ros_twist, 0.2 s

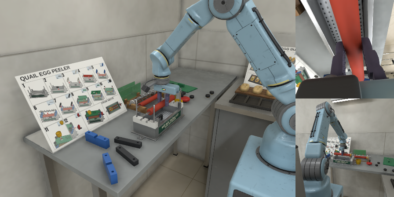R 542 14 106, 1 0 -100, -100 0 -1, 25. Base. Camera 109 755 474, 52 -77 -38, -83 -56 0

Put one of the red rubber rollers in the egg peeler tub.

twist: {linear: {x: -0.002, y: 0.003, z: -0.015}, angular: {x: 0.00, y: 0.00, z: 0.00}}
gripper: {position: 0.000}
cmd_vel: {linear: {x: 0.000, y: 0.000}, angular: {z: 0.00}}
